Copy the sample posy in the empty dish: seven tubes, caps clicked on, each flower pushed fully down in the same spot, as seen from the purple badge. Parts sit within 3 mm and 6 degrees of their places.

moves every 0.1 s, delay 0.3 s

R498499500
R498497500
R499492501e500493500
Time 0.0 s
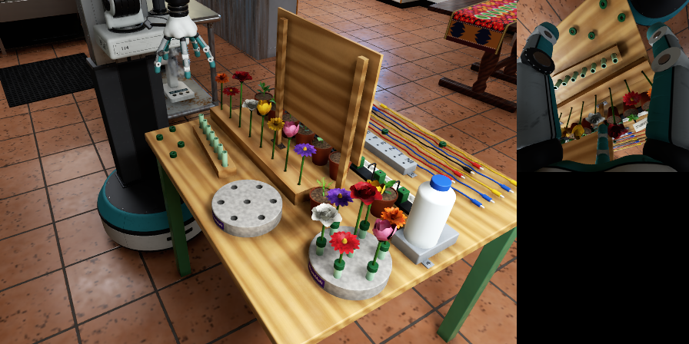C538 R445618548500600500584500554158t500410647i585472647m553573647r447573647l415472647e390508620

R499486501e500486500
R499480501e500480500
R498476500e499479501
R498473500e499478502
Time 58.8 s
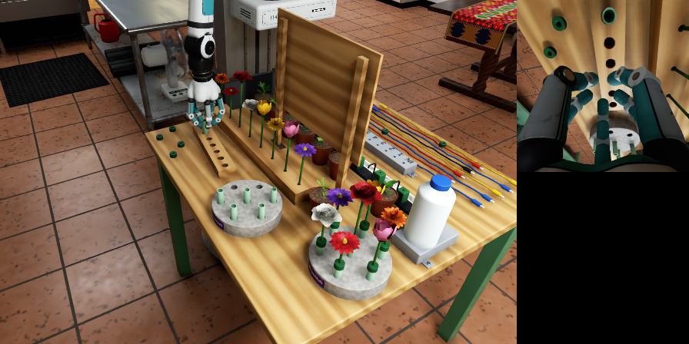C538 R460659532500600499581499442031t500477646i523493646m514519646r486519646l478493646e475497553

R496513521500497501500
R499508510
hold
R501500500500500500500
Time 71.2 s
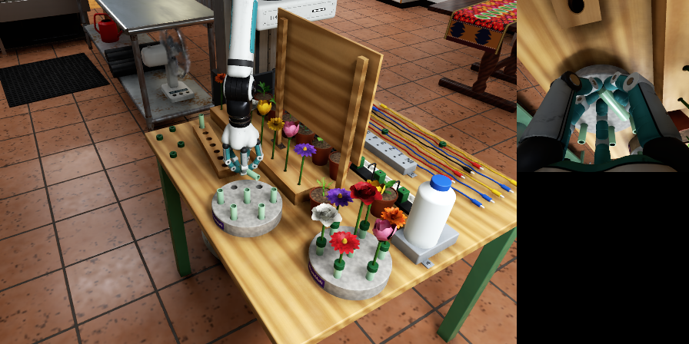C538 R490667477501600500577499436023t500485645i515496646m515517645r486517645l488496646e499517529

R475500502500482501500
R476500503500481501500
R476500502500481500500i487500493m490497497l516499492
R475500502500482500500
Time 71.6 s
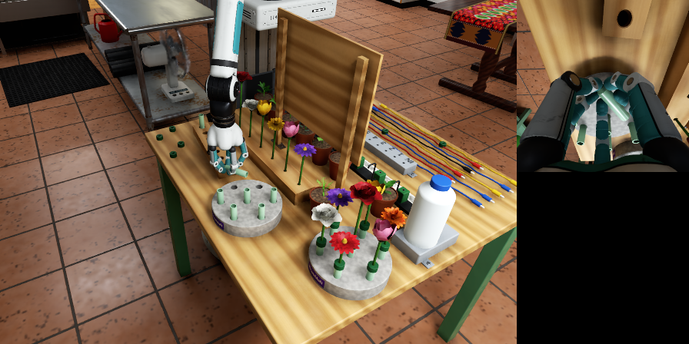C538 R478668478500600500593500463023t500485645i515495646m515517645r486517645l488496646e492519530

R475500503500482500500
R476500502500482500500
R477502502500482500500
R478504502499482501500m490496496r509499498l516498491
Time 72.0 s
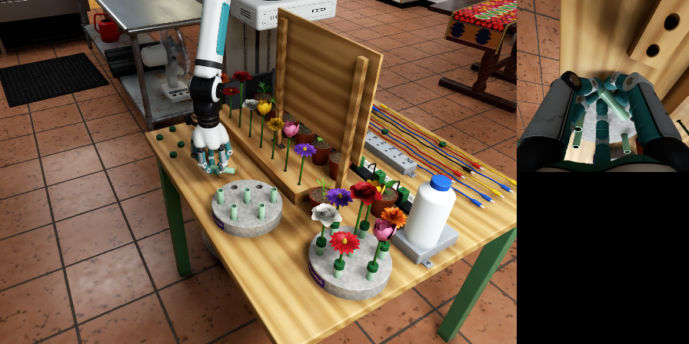C538 R469668478500600500599500486024t500485645i515495646m515518646r486517645l488496647e487520531

R482507502499484501500
R487509502500486500500
R491514502500487500500
R494517502500489500500
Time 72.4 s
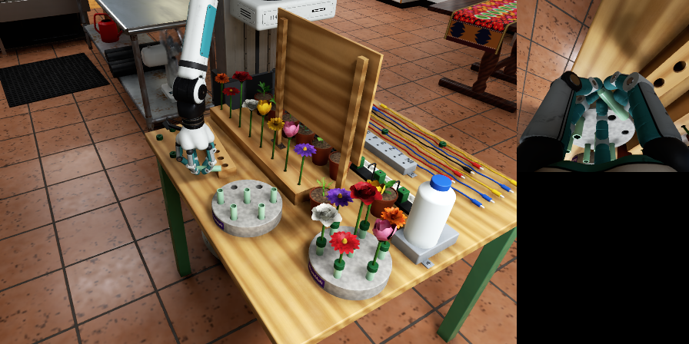C538 R458670479500600500599500513024t500485645i515495646m515518646r486517645l488496647e481523532

R497519502500491501500
R499517501499492501500t500504498i486499493r510500497l516499491
R501511501
hold
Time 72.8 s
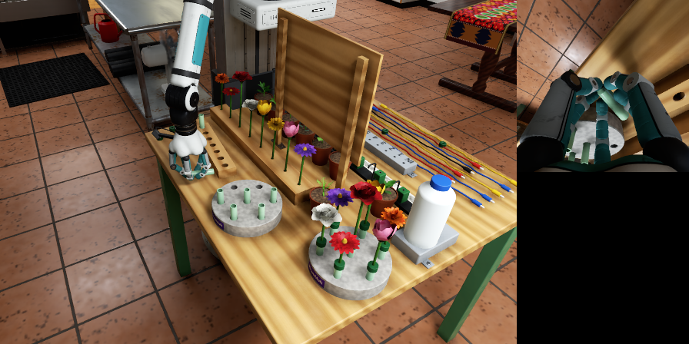C538 R454677479500600501594500533024t500485645i515495646m515518646r486517645l488496647e478531531

R500499501500500500500
hold
hold
hold
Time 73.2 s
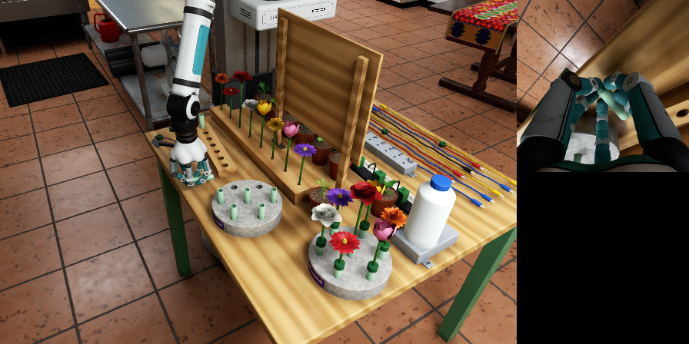C538 R454681479500600500592500539024t500485645i515495646m515518646r487517645l488496647e478533530

hold
hold
R501498501
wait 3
R500503502
R500507502
R500509501
R501509501
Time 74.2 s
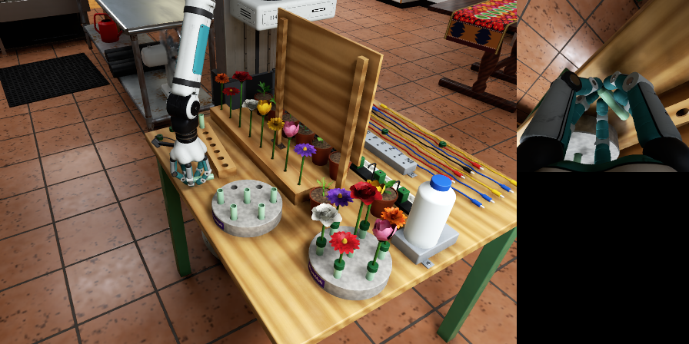C538 R454681479500600500592500539024t500485645i515495646m515518646r487517645l488496647e478534530

R501508501
R500507501t500503499i490500495m493496497r505498498l512500494
Rt500501499i496500498m497499499r502500499l504500498
R500501502t500499500i501500500m500501500r500501500l499500500
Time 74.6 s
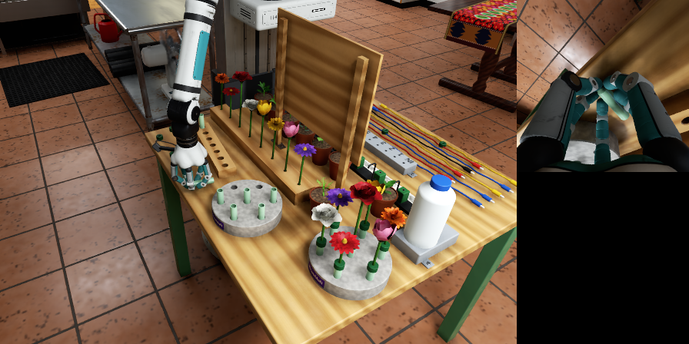C538 R454685479500600500592500539024t500485645i515495646m515518646r487517645l488496647e478537529

Rm500501500r500501500
Rt500499500m500501500r500501500
Ri500499500m500501500r500502500l499499500
Rt500497500i502498500m501503500r499504500l497498500
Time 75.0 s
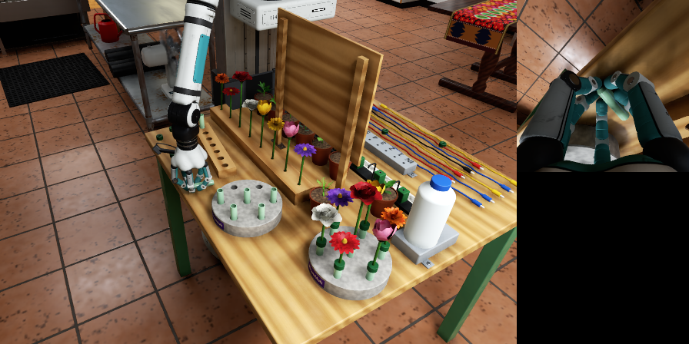C538 R454687479500600500592500539026t500484646i517495646m516518646r485517645l486496647e477539529

Rt500492501i509496500m503507500r496508501l491496500
Rt500488501i512496500m506512500r493512501l485494500
Rt500489501m505509501r495509501l487496500
Rm502504500r498504500
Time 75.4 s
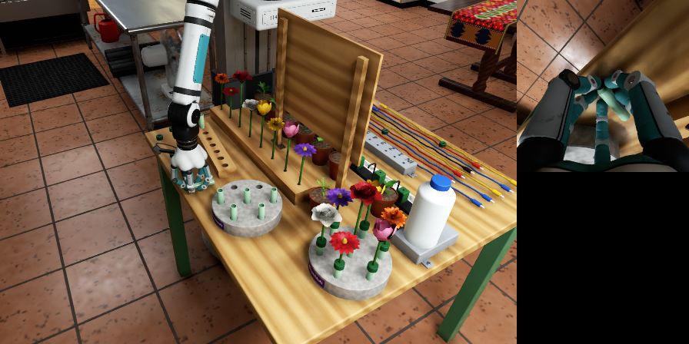C538 R454687479500600500592500539031t500482646i518494646m517520646r484519646l485495647e477539529

hold
R501497501t500497500i503500500l497499500
R501489501
R501481501500501500500r500499500
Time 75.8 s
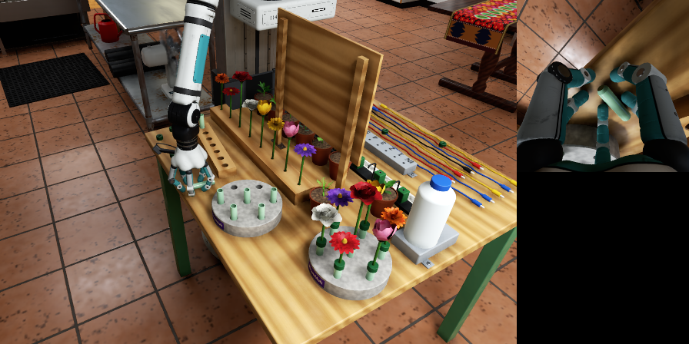C538 R454687479500600500592500539052t500470647i529490646m522529646r479529646l471490647e477539529

R501482502500504500500m499499500r501498500l499500500
R502488502500508500500m498498500
R503494502500511500500
R503495502500513500500
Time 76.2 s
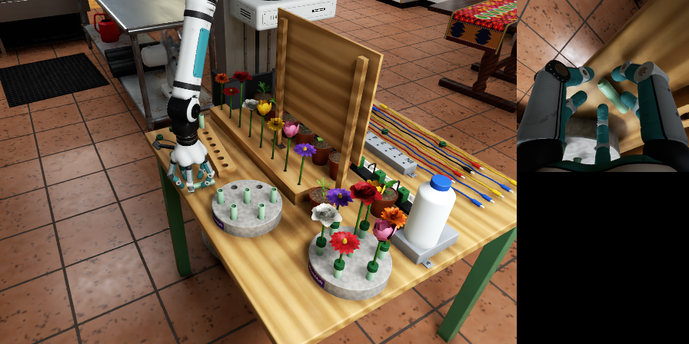C538 R454682479500600500593500537053t500467647i531490646m521529646r479528646l469490647e478535530

R504497503500515500500
R505497503500517500500
R505498503500518500500
R504498503499519500500
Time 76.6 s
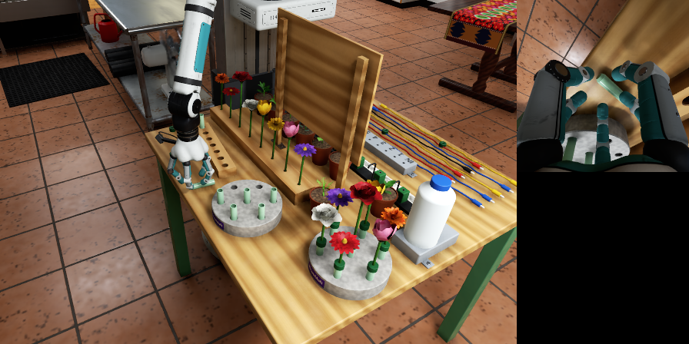C538 R455680480500600500598500518050t500467647i531490646m520527646r480527646l469490647e479531530

R504498503499519500500
R505498503500518500500
R505498503500518500500
R505499503500519500500
